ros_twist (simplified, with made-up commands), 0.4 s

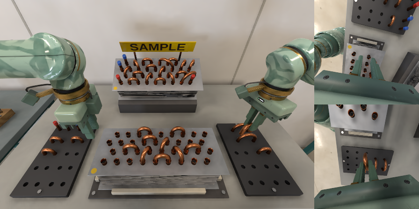R 472 -296 186, 0 0 -100, 95 32 0, 12. L 431 183 210, 1 -1 -100, 100 0 1, 24. Base. Head 0 41. Camera 174 0 525, 76 0 -65, 0 -100 0

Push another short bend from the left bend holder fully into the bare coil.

right_twist: {linear: {x: -0.005, y: 0.117, z: 0.078}, angular: {x: 0.00, y: -0.01, z: 0.63}}
right_gripper: {position: 0.000}
left_twist: {linear: {x: 0.035, y: 0.233, z: -0.019}, angular: {x: 0.00, y: 0.00, z: 0.00}}
left_gripper: {position: 0.027}
cmd_vel: {linear: {x: 0.000, y: 0.000}, angular: {z: 0.000}}
head: {pan: 0.00, tilt: 0.00}
